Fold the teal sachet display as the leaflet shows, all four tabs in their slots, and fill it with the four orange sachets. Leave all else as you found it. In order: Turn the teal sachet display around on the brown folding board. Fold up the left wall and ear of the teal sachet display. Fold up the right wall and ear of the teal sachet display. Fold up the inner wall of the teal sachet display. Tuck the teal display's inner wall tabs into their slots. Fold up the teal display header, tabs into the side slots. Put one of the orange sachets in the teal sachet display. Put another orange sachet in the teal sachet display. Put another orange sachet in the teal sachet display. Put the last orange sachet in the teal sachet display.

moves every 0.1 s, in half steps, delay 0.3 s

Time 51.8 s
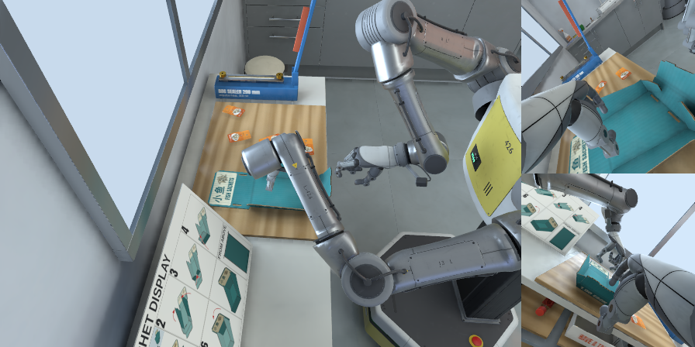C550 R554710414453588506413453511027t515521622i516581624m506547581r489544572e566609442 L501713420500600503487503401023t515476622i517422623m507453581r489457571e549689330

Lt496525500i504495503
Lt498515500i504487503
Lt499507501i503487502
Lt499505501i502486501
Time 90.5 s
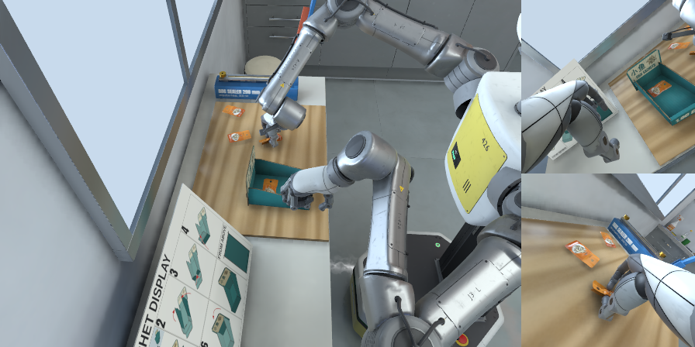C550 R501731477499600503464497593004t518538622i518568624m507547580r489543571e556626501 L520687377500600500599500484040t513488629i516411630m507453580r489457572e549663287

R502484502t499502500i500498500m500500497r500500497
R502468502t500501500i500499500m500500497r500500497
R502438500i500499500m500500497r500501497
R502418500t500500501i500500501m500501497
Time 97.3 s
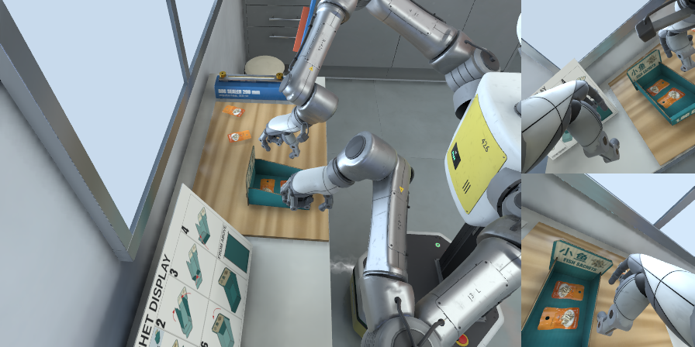C550 R506704440503600499414504552039t513513628i516589630m507547580r489544571e560608493 L520687377500600500599500484040t513488629i516411630m507453580r489457572e549663287

R425538592503536504500
R424540590503534504500
R424540590505534505500
R428542588505536505500
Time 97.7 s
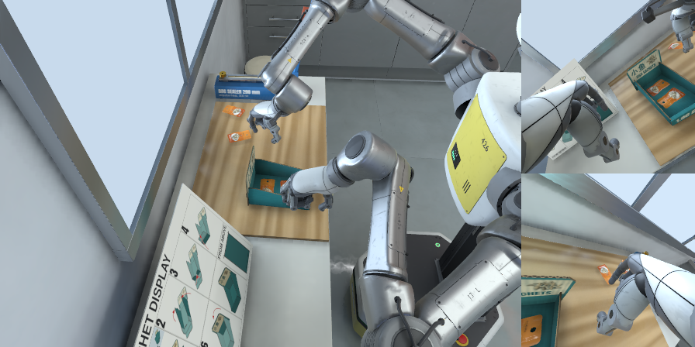C550 R494709461502600500431502573039t513513628i516589630m507547580r489544571e561613499 L520687377500600500599500484040t513488629i516411630m507453580r489457572e549663287

R443562571503536506500
R460580550503534506500
R480560524503522504500
hold
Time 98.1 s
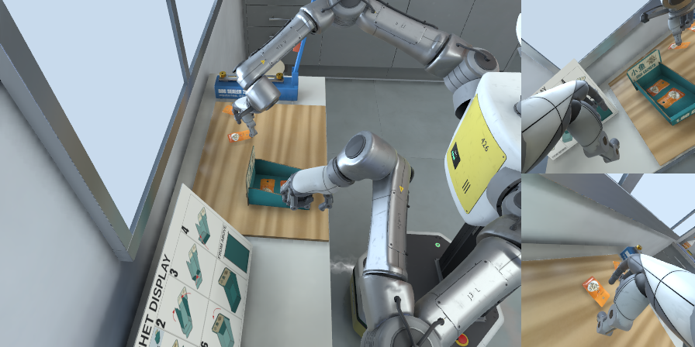C550 R480716477501600501449499586039t513513628i516589630m507547580r489544571e555624499 L520687377500600500599500484040t513488629i516411630m507453580r489457572e549663287

hold
hold
hold
hold
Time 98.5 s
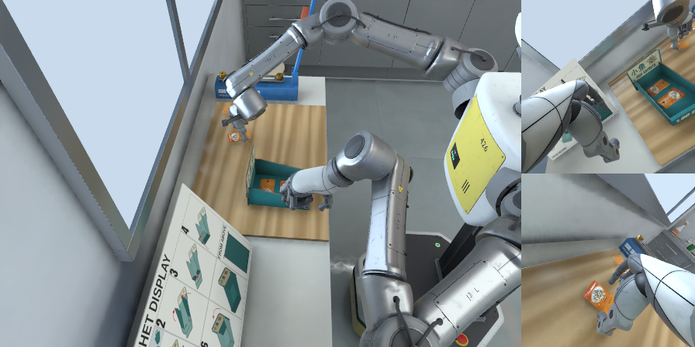C550 R474727483500600502464498593039t513513628i516589630m507547580r489544571e551635496 L520687377500600500599500484040t513488629i516411630m507453580r489457572e549663287

hold
R502500500
hold
hold
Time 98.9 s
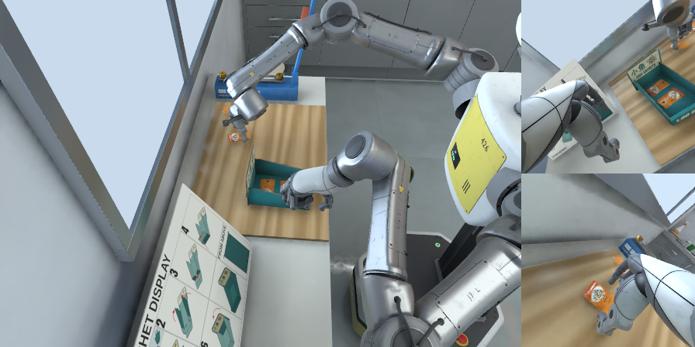C550 R474727483500600502463498593039t513513628i516589630m507547580r489544571e551635496 L520687377500600500599500484040t513488629i516411630m507453580r489457572e549663287

R502498500
hold
R502506500t501503497i500497497
R500522500t502507494i501494494
R500530500t502509494i501491494
R500522502t502509497i501491497
R502508502t501507499i501490499
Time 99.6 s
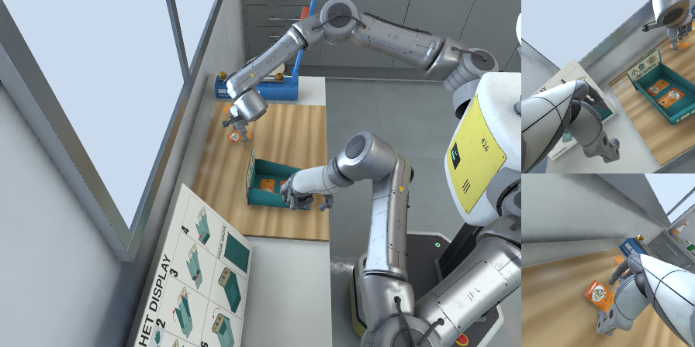C550 R474728483500600502463498593036t513515627i516586628m507547580r489544571e550635495 L520687377500600500599500484040t513488629i516411630m507453580r489457572e549663287

Ri501490500
Rt501506500i501489500
Rt501506500i501490500
R504506497500500500500t501507501i501495500
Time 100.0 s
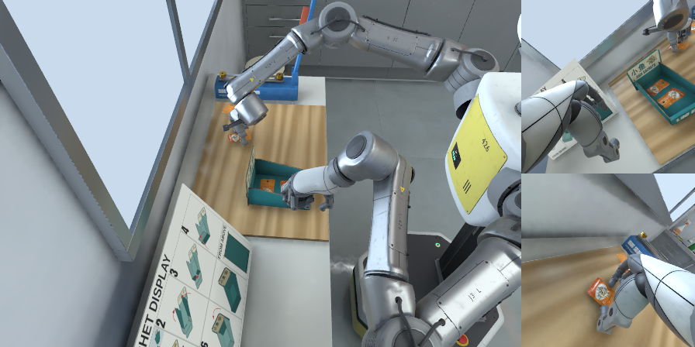C550 R474731483499600502463498593023t515522622i517575624m507547580r489544571e550638495 L520687377500600500599500484040t513488629i516411630m507453580r489457572e549663287

Rt502509500i501494499
R503506495t501504500
Rt501505500
R502504500t501505500i501496500
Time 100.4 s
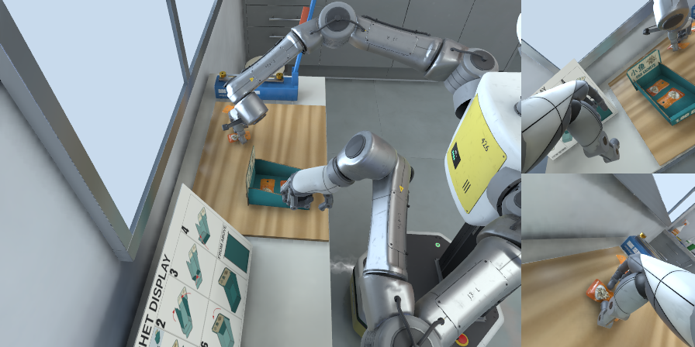C550 R473731484499600503464497593014t516529622i518571624m507547580r489544571e550638495 L520687377500600500599500484040t513488629i516411630m507453580r489457572e549663287

Ri500496500
Rt501505500
Rt500504499i500496499m500500499
Rt501508498i502491497m500500497r500500497
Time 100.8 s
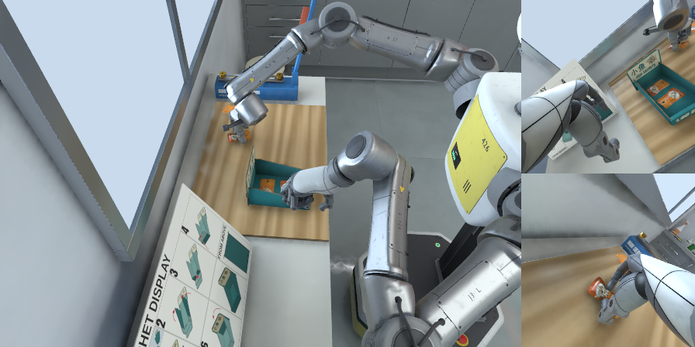C550 R474731483499600503463497593008t517533622i519567624m507547580r489544571e550638495 L520687377500600500599500484040t513488629i516411630m507453580r489457572e549663287

R502502500t501512496i502488495m500500496
Rt501510497i502489496m500500496r500500497
Rt500506498i501494498m500500497r500500497
R504490499t500503500i500497500m500500497r500500497e497498492
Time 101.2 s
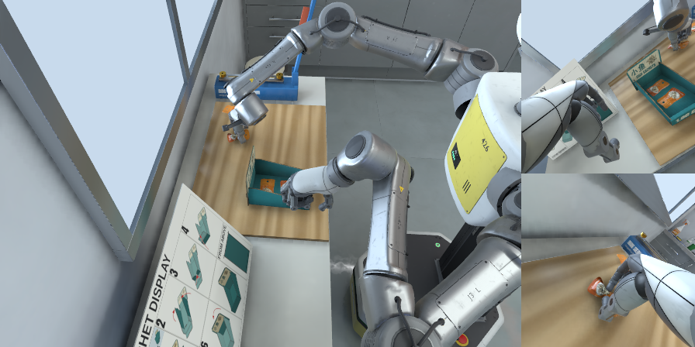C550 R474732483499600503463497593000t518538621i519562622m507547578r489544569e550638495 L520687377500600500599500484040t513488629i516411630m507453580r489457572e549663287

R504480499t500502500i500499501m500500497r500500497e499490494
R502454500t500501500i500500501m500500497r500501497
R502422502m500501498
R502420502i500500501m500501500r500501500
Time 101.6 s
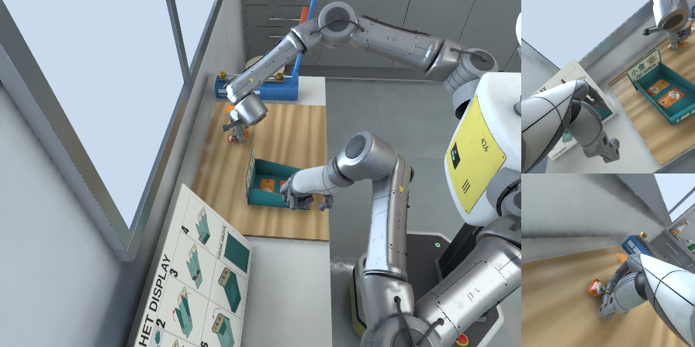C550 R474732483499600503463497593000t518541621i520558621m507547574r489544566e550637494 L520687377500600500599500484040t513488629i516411630m507453580r489457572e549663287

R502454502t500501500m500500502r500500502
R502488500t500500501i499500500m500500503r500499503
Rm500500504r500499503
R502500500r500499503
